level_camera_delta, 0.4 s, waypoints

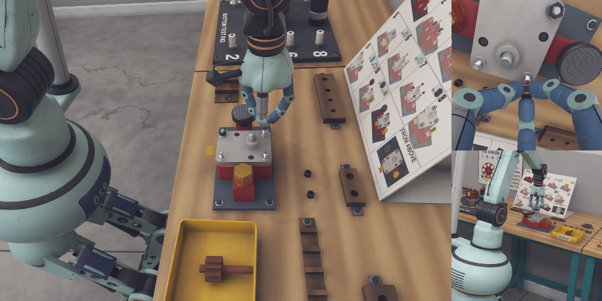R 47 438 500, 1 100 1, 23 -1 97, 8, tips 0 -12 146, 10 6 146, -11 6 146. Base. Camera 1359, -5 72 69, 100 7 0

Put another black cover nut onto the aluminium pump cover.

R497505500500496500492t500507497i490495495m509495495 B500500500
